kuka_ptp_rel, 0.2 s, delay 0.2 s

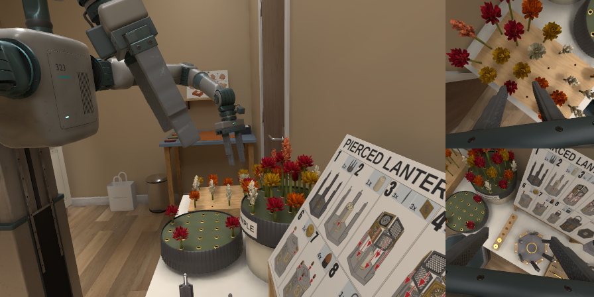R joints 103 79 -84 125 -85 84 -158, 515 -390 417, 34 16 -93, 43 -90 0, 128. L joints 92 55 -111 112 80 -60 19, 583 284 173, 16 -14 -98, -65 -76 0, 53. Torso joints 842. Base. Camera 613 -779 475, -8 97 -23, 100 7 -5

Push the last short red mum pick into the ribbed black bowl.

L: PTP_REL {A1 -0.04, A2 0.08, A3 0.10, A4 -0.19, A5 0.13, A6 -0.04, A7 -0.30}
